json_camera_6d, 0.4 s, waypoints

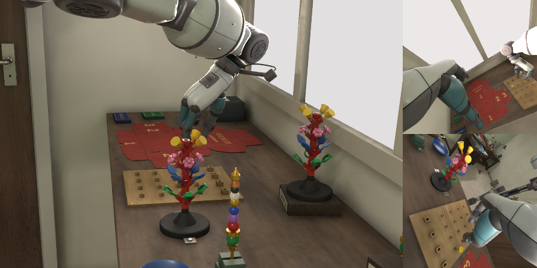R -13 2 1219, -19 81 55, -76 23 -60, 16, tips 22 32 154, 23 84 155, 8 54 93. L -210 -464 1348, -2 96 27, -97 4 -23, 119, tips 22 14 152, 30 -130 154, 6 -130 154. Camera 463, 2 -96 -27
{"right": {"position": [-0.013, 0.002, 1.219], "rotation": [0.618, 0.536, -0.575, -0.763, 0.231, -0.604], "gripper": 0.016, "thumb": [0.022, 0.032, 0.154], "index": [0.023, 0.084, 0.155], "middle": [0.008, 0.054, 0.093]}, "left": {"position": [-0.210, -0.464, 1.348], "rotation": [0.237, 0.270, -0.933, -0.971, 0.044, -0.234], "gripper": 0.119, "thumb": [0.022, 0.014, 0.152], "index": [0.030, -0.130, 0.154], "middle": [0.006, -0.130, 0.154]}}

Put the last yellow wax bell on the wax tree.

{"right": {"position": [-0.026, 0.020, 1.289], "rotation": [0.230, 0.581, -0.781, -0.960, 0.003, -0.280], "gripper": 0.016, "thumb": [0.022, 0.032, 0.154], "index": [0.023, 0.083, 0.155], "middle": [0.008, 0.054, 0.093]}, "left": {"position": [-0.210, -0.464, 1.348], "rotation": [0.236, 0.268, -0.934, -0.971, 0.044, -0.233], "gripper": 0.119, "thumb": [0.022, 0.014, 0.152], "index": [0.030, -0.130, 0.154], "middle": [0.006, -0.130, 0.154]}}
